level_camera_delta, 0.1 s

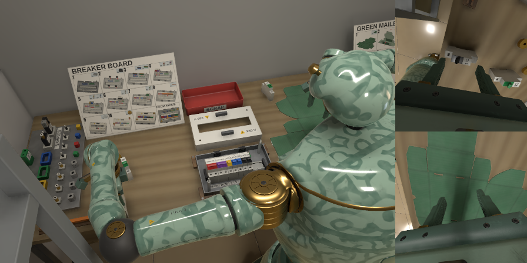R 411 808 823, 0 100 0, -54 1 84, 64. L -297 867 518, 0 100 0, -31 0 95, 64. Base. Camera 1761, -3 74 67, 100 5 0

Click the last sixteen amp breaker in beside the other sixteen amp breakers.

R500500500 L500521499500500500500 B500500500
